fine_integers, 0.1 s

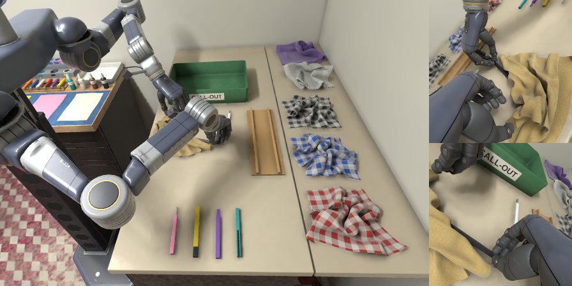R 533 17 18, 0 0 -100, 26 97 0, 0, tips 15 42 123, 20 55 125, 4 56 125, -13 51 122, -28 53 109. L 380 116 59, -4 -7 -100, -86 50 0, 33, tips 15 -23 124, 21 -71 125, 4 -71 125, -12 -70 122, -28 -73 109. Base. Camera 602 -637 641, -7 71 -70, 100 4 -7
53319,1670,1789,-4099,-31123,-58,0,1515,4186,12293,2042,5514,12469,438,5577,12478,-1263,5127,12153,-2759,5285,10912,38002,11564,5858,15315,-26610,559,3291,1521,-2279,12444,2083,-7060,12545,410,-7080,12503,-1232,-7050,12153,-2761,-7251,10887,0,0,0

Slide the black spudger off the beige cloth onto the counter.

53300,1576,1274,-4091,-31102,37,0,1529,4425,12276,2108,5407,12380,445,5393,12407,-1264,5165,12155,-2750,5281,10913,37427,12991,6403,15776,-26605,448,3231,1514,-2335,12443,2144,-7109,12574,414,-7061,12497,-1229,-7056,12150,-2752,-7258,10884,-2,-1,0
